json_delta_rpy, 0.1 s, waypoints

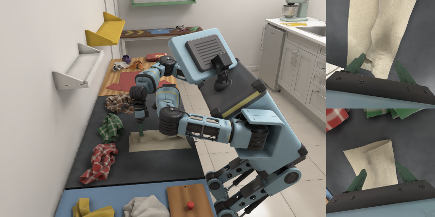R 544 -94 845, 0 17 -99, 2 -99 -17, 83. L 384 -99 845, 0 18 -98, 2 -98 -18, 85. Base. Camera 476 1108 1600, -4 -88 -46, -100 7 -4

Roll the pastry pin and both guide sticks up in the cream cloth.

{"right": {"position": {"x": 0.0, "y": 0.0, "z": -5.0}, "rotation": {"roll": 0.5, "pitch": 0.2, "yaw": 0.3}}, "left": {"position": {"x": 0.0, "y": 0.0, "z": -5.0}, "rotation": {"roll": -0.7, "pitch": 0.1, "yaw": 0.0}}, "base": {"forward": 0.0, "left": -0.8, "turn_left": 0.0}}
